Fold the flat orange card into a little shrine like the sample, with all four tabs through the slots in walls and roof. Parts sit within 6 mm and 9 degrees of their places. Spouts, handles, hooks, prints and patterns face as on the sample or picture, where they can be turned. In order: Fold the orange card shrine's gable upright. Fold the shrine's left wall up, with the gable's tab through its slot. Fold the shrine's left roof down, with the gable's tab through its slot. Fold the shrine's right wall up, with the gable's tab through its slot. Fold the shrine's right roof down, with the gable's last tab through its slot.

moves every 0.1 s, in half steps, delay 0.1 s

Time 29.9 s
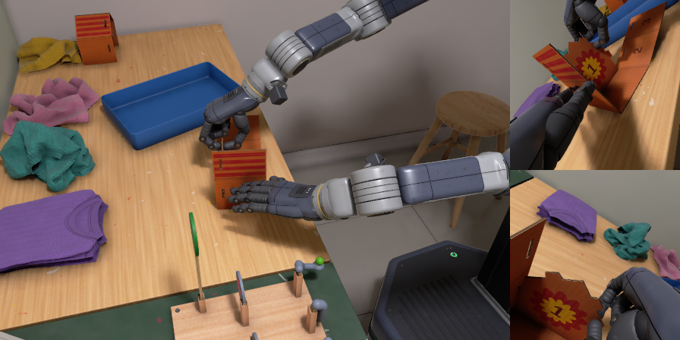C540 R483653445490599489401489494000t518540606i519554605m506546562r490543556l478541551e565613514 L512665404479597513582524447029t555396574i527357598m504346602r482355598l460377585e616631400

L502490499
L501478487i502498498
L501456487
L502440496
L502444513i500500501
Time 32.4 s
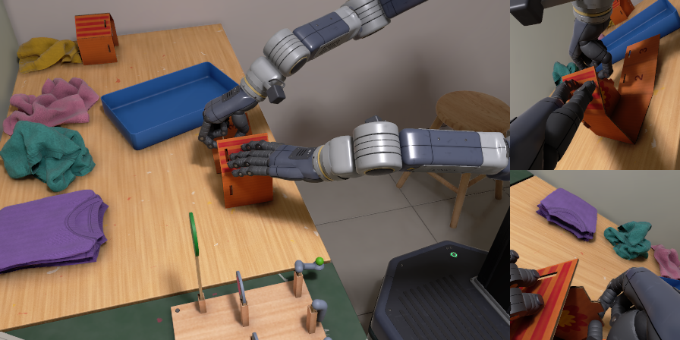C540 R483653446491599489401491494000t517540606i519554605m506546562r490543556l478541551e564612514 L513653414478597514582526448031t555396574i530353590m504346602r482355598l460377585e616629404

R501506497 L504500502i502501502
R501506497501500497500 L502502503i502502503
L502504503i501502503
L501504504i500502504
L501504504
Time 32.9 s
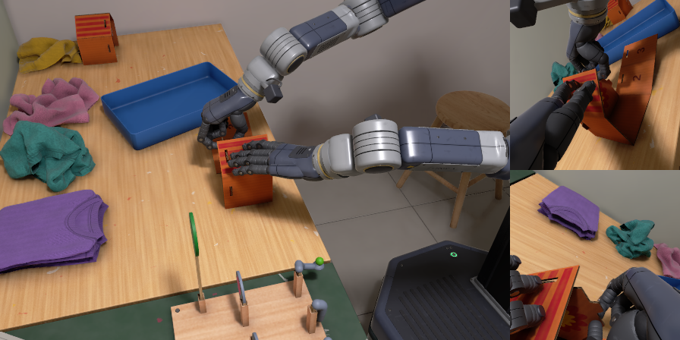C540 R483653445493599489400493493000t517540606i519554605m506545562r490543556l478541551e563611514 L513653415479597513582525448030t555396574i531354592m504346602r482355598l460377585e616629404

L501502504i499502504
L502502503i498503504
L502502503i498501502
Li498502503
hold
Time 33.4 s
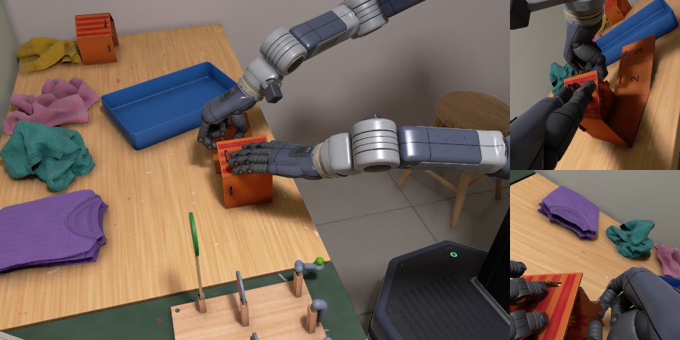C540 R483653445493599489400493493000t517540606i519554605m506545562r490543556l478541551e563611514 L513653416479597513581525448030t555396574i529355595m504346602r482355598l460377585e617629404

Li498503504
Ri504485488
R502498499500500500500
Li499503503
hold
Li499503503
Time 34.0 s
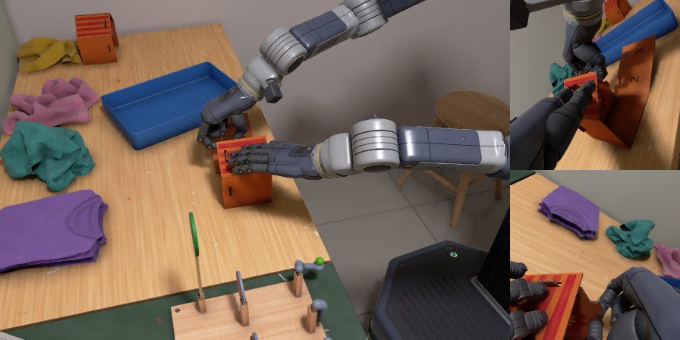C540 R483653445493599489400493493000t517540606i519554605m506545562r490543556l478541551e563611514 L513653416479597513581525447030t555396574i527355596m504346602r482355598l460377585e617629404

hold
Rt501511494i502490493 L502500499500500500500i500503503
Rt500503499i500497499 L503500501502500503500
Rt500499500i500501500 L506502501506502508500
Rt500497500i499503500 L507502503509502513500i501503503
Rt500496500i499504500 L506504501510500515500
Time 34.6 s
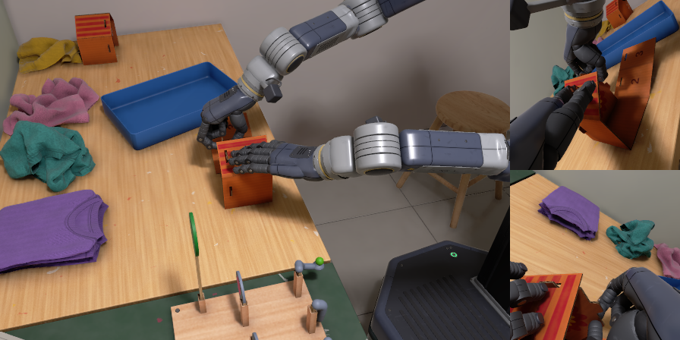C540 R483653445494599489400493493000t517539606i519554605m506546562r490543556l478541551e563611514 L513654417476596516580529448028t555396574i526358598m504346602r482355598l460377585e618630403

Rt500494500i499505500m500500501r500499501l500500501 L503510501507500510500i501498498
R501500502t499489499i498512502m500499505r500498504 L503514501503500505500i500497497
R501500512t500489500m500499506r500499503l501498505 L502514499
R501498523t500491501i499508502m500500506r500499506l501499503 L502512499i500499499
R505492535500498500500t500496501m500500506l501498504
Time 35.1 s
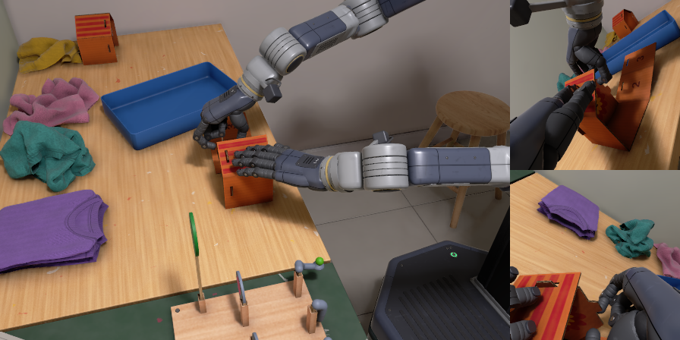C540 R482654447494599489400493494012t517528606i517566607m506544567r490541559l478541553e563611514 L513657417468593521577538449029t555396574i527357596m504346602r482355598l460377585e623633401

R515490546501494504500i500502500m500499505r500500502l501498503
R543492555500484510500m500499504r500500502l501499503e567506551
R572498559500476514500r500500502e602510563 Li500502503
R584500566501474519500e622504564
R585504567501472519500r500500502l500500501e627486561
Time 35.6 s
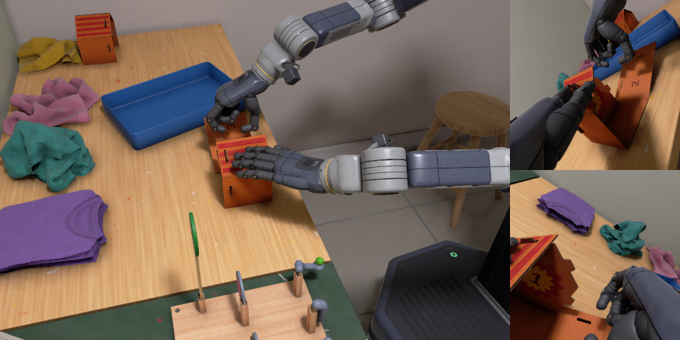C540 R491652460488599488402486483018t517524607i517570607m506544574r490541564l479538558e579613526 L513657417468592521577538449030t555396574i527355595m504346602r482355598l460377585e623633400

R582512570500472517500e618456562 Li500503503
R577520573499474516500r500499501e599422566 Li500503503
R574528575500474514500e562378572
R569532576500476514500l500501500e513344569 Li500503503
R559530571501482512500e478350549
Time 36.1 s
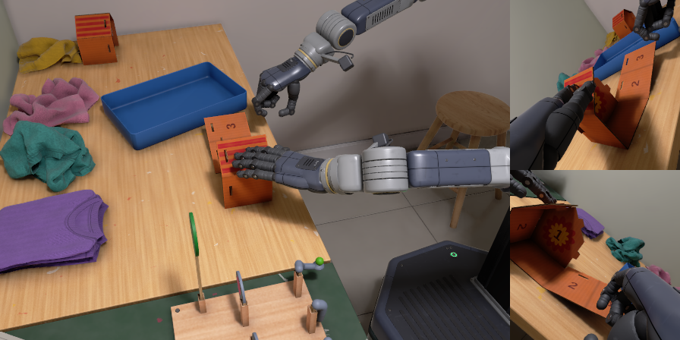C540 R512656479475595483414470459018t517524607i517570607m506544574r490540566l479538559e608597544 L513657417468592521577538449030t555396574i527356596m504346602r482355598l460377585e623633400

R544522560501486509500 Li500503503
R531514537500488507500 Li500503504
R519508521501494504500
hold
R503498501500498500500 Li501503504
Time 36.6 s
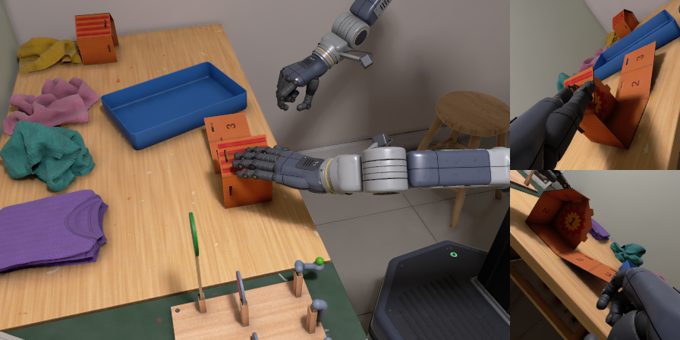C540 R522662493469593480422463449018t517524607i517570607m506544574r490540566l478539559e603572551 L513657417468592521577538449030t555396574i526356596m504346602r482355598l460377585e623633400

Li501503504
Li501503503
Li500505505
Li500505505
R503498498 Li500503503
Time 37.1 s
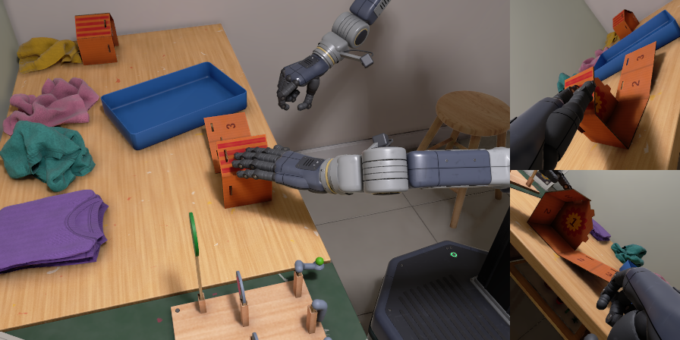C540 R522662493469593479423463448018t517524607i517570607m506544574r490540566l478539559e602571551 L513657417468592521577538450029t555396574i527357597m504346602r482355598l460377585e623633400

R503496498
hold
hold
Li501503503
Rt507503502i499505503m500500503
Rt530518502i499524509m499503521r500497508l500499503
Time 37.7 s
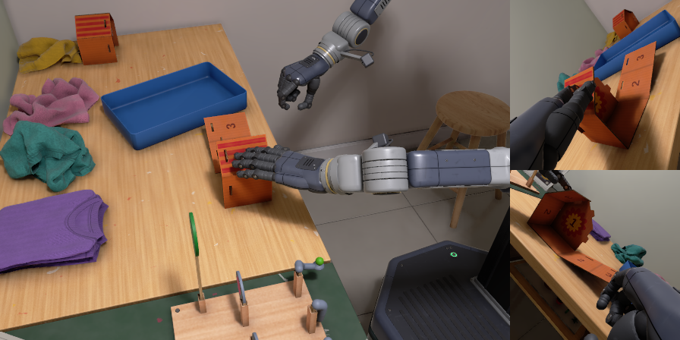C540 R522662493469593479423463448018t517524607i517570607m506544574r490540566l478539559e603571551 L513657417468592521577538450029t555396574i527357597m504346602r482355598l460377585e623633400

Rt546537493i501551504m497538549r498515541l499502522
Rt542553479i507560490m497591536r493563552l491529543
Rt516558468i509542484m499599506r493598526l483574529
Rt493546471i509522485r495584493l483578502
Ri505509491m501524485r499545477l488551483
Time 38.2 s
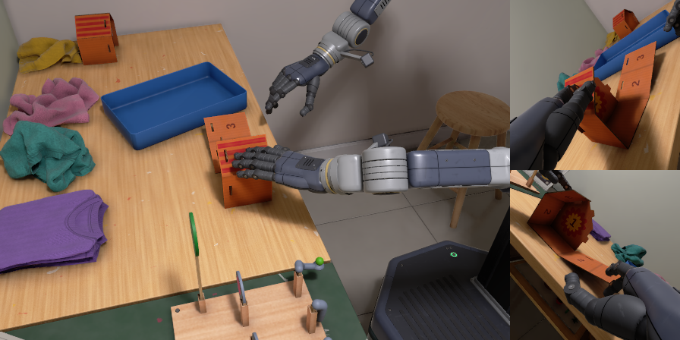C540 R522662493469593479423463448037t571577591i522634605m503625622r484598622l471570604e603571551 L513657417468592521577538450029t555396574i527357597m504346602r482355598l460377585e623633401

Rt490510495m501509492r500515487l498517487
Rt494503499m501506494r500507493l499505495
R503506501t497501500
R501516502l500502498
R499536503
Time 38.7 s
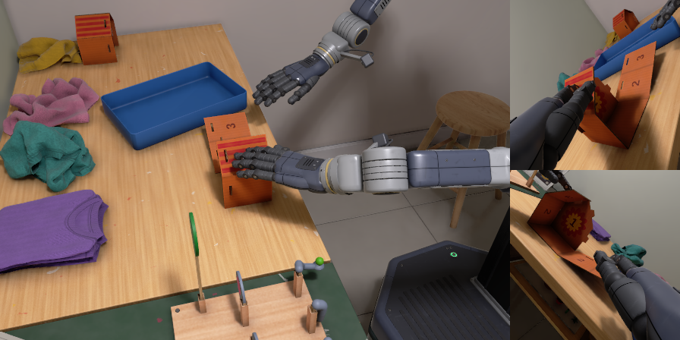C540 R522662493469593479423463448029t555604574i527643596m505653603r483645598l460622586e603571551 L513657417468592521577538450029t555396574i527357597m504346602r482355598l460377585e623633401

R498554504
R495568503500498500500
R489572502
R466554497
R437524490
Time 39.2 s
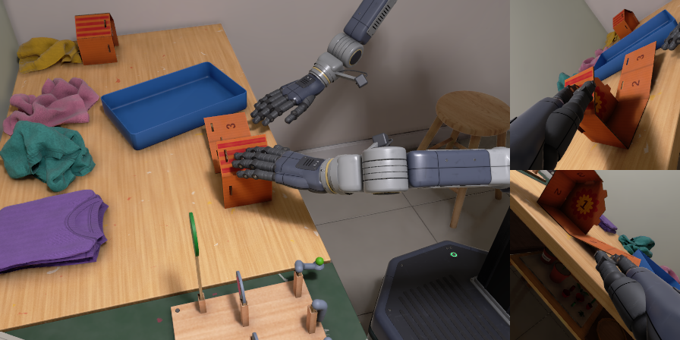C540 R521678494469593479423463448029t555604574i527643596m505653602r483645597l460623585e597582549 L513657417468592521577538450029t555396574i527357597m504346602r482355598l460377585e623633401

R423502483
R424492477500498500500e426496478
R450476474502494499500e441480485
R481458469503490501500e465466495
R498452465504484499500
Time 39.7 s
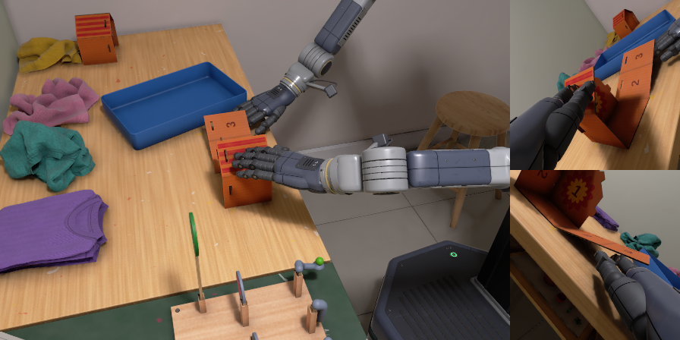C540 R503679489471593478424464446029t555604574i527643596m505653602r483645597l460623585e580584543 L513657417468592521577538450029t555396574i527357597m504346602r482355598l460377585e623633400

R499456467507476495500
R496462469507470493500i500499501e426424471 Li500502504
R492464471509466492500e429428461
R493468476507468493500i500499501e436440457
R492472481505472494500i500499501e452456462 L503500501
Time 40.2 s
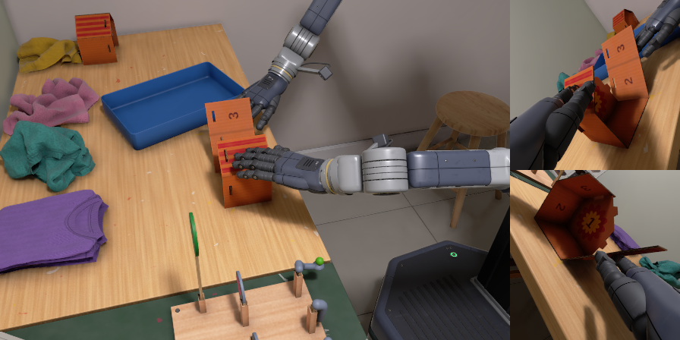C540 R502668481480596478438471427029t555604574i526642598m505653602r483645597l460623585e565566538 L513657417468592521577538450029t555396574i527356597m504346602r482355598l460377585e623633400

R495482482504480495500i501500501e474476477 Li500504504
R502490482503490498500e488494489 Li500504504
R505494482i502501499e500502500 Li500503504
R503496483i502502498e501506502 Li501502502
R504498485e501508502 Li501501502
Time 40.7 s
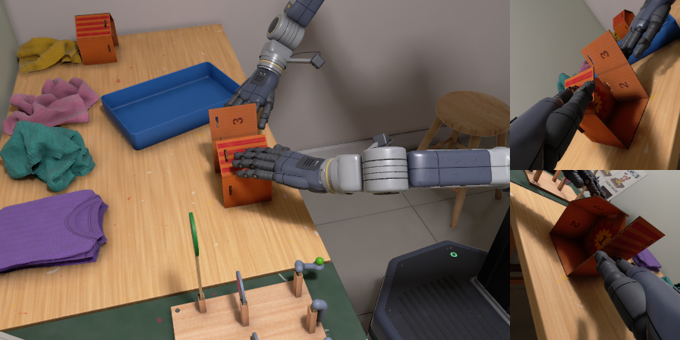C540 R501664476487597479449476417029t555604574i526642599m505653602r483645597l460623585e558560532 L513657417468592521577538450029t555396574i526357598m504346602r482355598l460377585e623633400

R504498485i501502497e501508502
R504496492i500500499e506506505 Li501501501
R503490501i501501499e506502505
R502472506i502502498e510488508
R500450507e517470510
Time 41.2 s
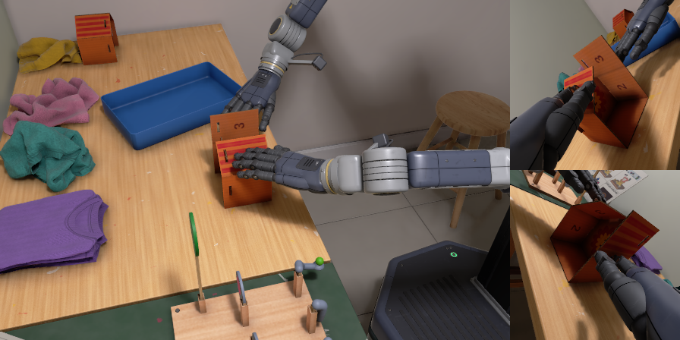C540 R501663474487597479449476418029t555604574i526643597m505653602r483645597l460623585e560561534 L513657417468592521578538450029t555396574i526356597m504346602r482355598l460377585e623633400

R502442499i500501498e513462505 Li501502502
R506444484i499502498e506460498
R508462470i499501498 Li501503503
R510486462i500501499
R508500463i501501498
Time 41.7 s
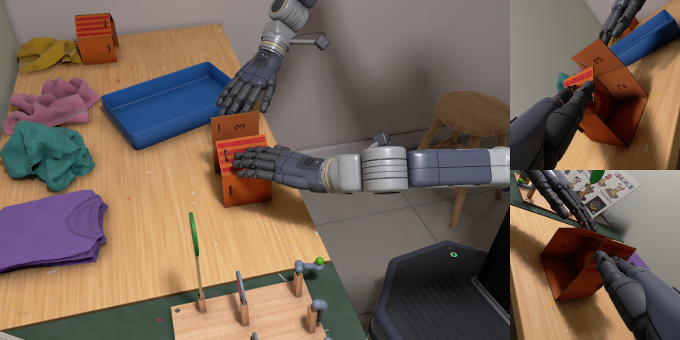C540 R502651471487597479449476418030t555604574i526644597m505653602r483645597l460623585e563552535 L513657417468592521577538450029t555396574i526357597m504346602r482355598l460377585e623633400

R506506474i502500499 Li502502503
R506508481i502500500
R506508484i502501498
R505508487 Li502502502
R504506488i503501498 Li502501501
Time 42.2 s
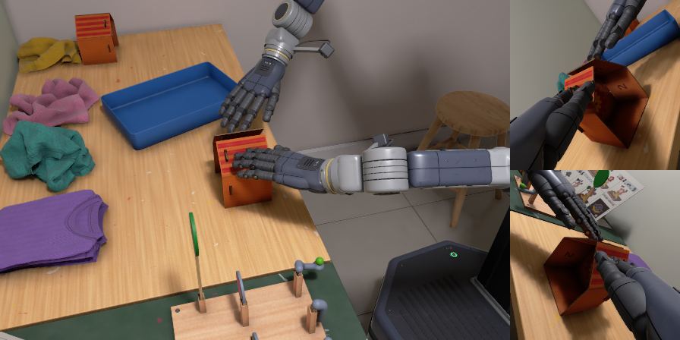C540 R503652465487597479449475418029t555604574i525643598m505653602r483645597l460623585e562554534 L513657417468592521577538450029t555396574i527356597m504346602r482355598l460377585e623633400

Li501502502
Ri503502496 Li501501501
R503502498i504502496
Ri504502495 Li502502501
R503500498i504503494 Li502502501
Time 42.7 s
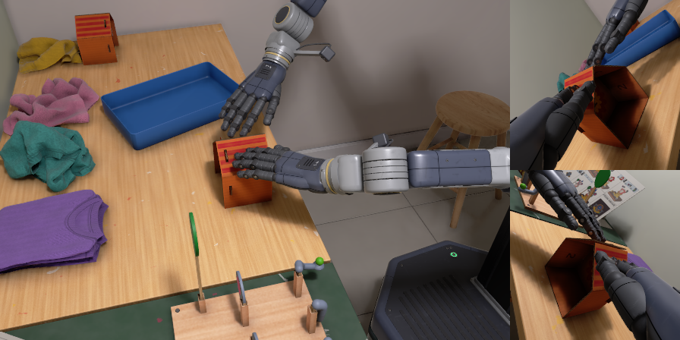C540 R503653463487597479449475418029t555604574i525642599m505653602r483645597l460623585e561556534 L513657417468592521578538450029t555396574i526356597m504346602r482355598l460377585e623633400

Ri504503494e500502500 Li502502502
Ri503503494e507510507
Ri502500498e508520509 Li502502502
Ri501499500e514522513 Li502503503
Ri498498504e511526509
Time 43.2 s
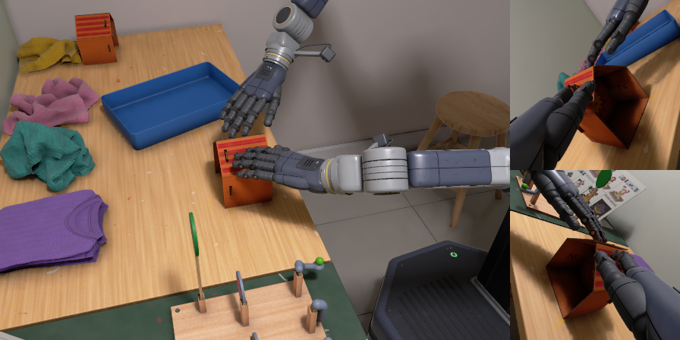C540 R504653463487597479449475418031t555604574i529646591m504653602r483645597l460623585e563558536 L513657417468592521578538450029t555396574i527357597m504346602r482355598l460377585e623633400

Ri497498505e510524508 Li501502502
R502498499i497498506e511524509
Re511522509 Li501502503
Re512524506
R502496499i499499502e512522506 L502496499
